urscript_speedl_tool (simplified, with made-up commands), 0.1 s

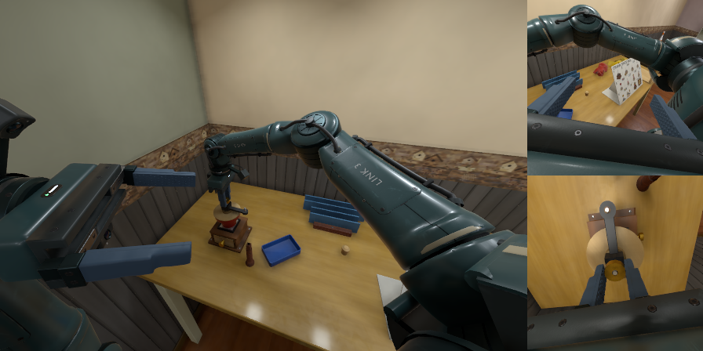R -136 417 484, -1 100 1, -22 1 -98, 28. L -94 145 154, 94 22 27, 27 2 -96, 110. Base. Camera 613, 0 54 84, 100 0 0

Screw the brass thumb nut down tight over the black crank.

right: speedl(in_tool([0.000, 0.000, 0.000, 0.00, 0.00, 0.00]), a=5)
right: rq_move(196)
left: speedl(in_tool([0.000, 0.000, 0.000, 0.00, 0.00, 0.00]), a=5)
left: rq_move(0)
set_base([0.000, 0.000, 0.00])
